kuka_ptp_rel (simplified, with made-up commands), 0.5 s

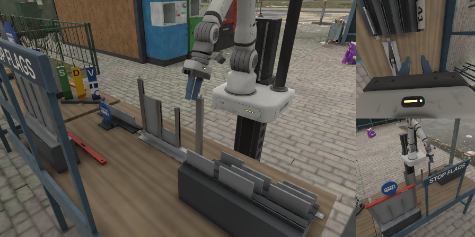R joints -5 5 128 -1 24 97, 520 41 1090, 40 3 -92, 92 -2 40, 28. Torso joints 553. Base. Camera 1111 521 1415, -64 -60 -48, -67 74 -3

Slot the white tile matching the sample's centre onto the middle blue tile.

PTP_REL {A1 -13.25, A2 7.97, A3 -0.15, A4 1.02, A5 -8.29, A6 12.47}
